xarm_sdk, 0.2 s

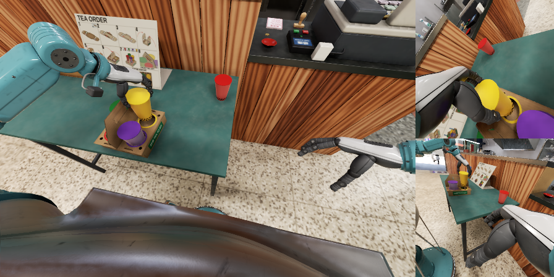R 323 -254 172, -34 41 -85, 77 64 0, 91, tips 15 -7 124, 21 100 125, 4 100 125. L 463 326 182, 1 13 -99, -85 52 6, 69, tips 15 -5 124, 21 -90 125, 4 -90 125. Base. Camera 148 13 532, 50 10 -86, 20 -98 0
right.set_servo_cartesian([323.4, -254.3, 172.3, 179.8, -31.9, 129.7])
right.set_gripper_position(808)
right.move_thumb(15.0, -6.6, 124.3)
right.move_index(20.6, 99.8, 125.1)
right.move_middle(3.9, 99.7, 125.1)
left.set_servo_cartesian([463.0, 325.8, 182.4, 176.3, 6.8, -121.6])
left.set_gripper_position(613)
left.move_thumb(15.5, -5.4, 124.3)
left.move_index(20.7, -89.5, 125.1)
left.move_middle(3.6, -89.8, 125.3)
base.move(0.0, 0.0, 0.0)

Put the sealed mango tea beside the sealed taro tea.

right.set_servo_cartesian([323.3, -254.5, 172.3, 179.8, -31.9, 129.7])
right.set_gripper_position(813)
right.move_thumb(15.2, -6.5, 124.2)
right.move_middle(3.9, 99.9, 125.0)
left.set_servo_cartesian([461.1, 327.9, 171.4, 176.3, 6.8, -121.6])
left.set_gripper_position(476)
left.move_thumb(16.5, -35.9, 120.8)
left.move_index(20.7, -66.5, 123.6)
left.move_middle(4.6, -81.3, 124.3)
base.move(0.0, 0.2, 0.0)
